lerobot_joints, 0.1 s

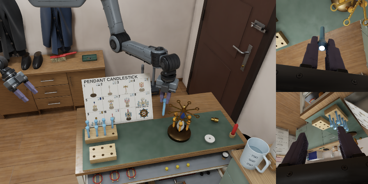R joints 12 55 -52 111 -37 -17 36, 349 -147 299, 21 57 -79, -94 34 0, 60. L joints 15 9 41 85 -14 -102 -51, 427 539 332, 0 -1 -100, 39 92 -1, 19. Torso joints 772. Base. Camera 1217 373 1016, -78 3 -63, 3 100 2
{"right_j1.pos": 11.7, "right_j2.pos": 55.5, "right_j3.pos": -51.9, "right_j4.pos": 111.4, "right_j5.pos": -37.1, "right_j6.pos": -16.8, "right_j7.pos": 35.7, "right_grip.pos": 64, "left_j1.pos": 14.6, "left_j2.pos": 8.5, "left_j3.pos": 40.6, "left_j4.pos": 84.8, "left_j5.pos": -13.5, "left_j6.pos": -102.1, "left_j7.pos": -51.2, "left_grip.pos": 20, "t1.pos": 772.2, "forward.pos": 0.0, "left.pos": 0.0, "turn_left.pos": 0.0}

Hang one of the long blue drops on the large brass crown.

{"right_j1.pos": 11.8, "right_j2.pos": 55.5, "right_j3.pos": -51.9, "right_j4.pos": 111.4, "right_j5.pos": -37.2, "right_j6.pos": -16.8, "right_j7.pos": 35.7, "right_grip.pos": 64, "left_j1.pos": 18.6, "left_j2.pos": 14.6, "left_j3.pos": 42.8, "left_j4.pos": 76.8, "left_j5.pos": -13.5, "left_j6.pos": -100.3, "left_j7.pos": -52.5, "left_grip.pos": 10, "t1.pos": 772.2, "forward.pos": 0.1, "left.pos": 0.1, "turn_left.pos": 0.0}
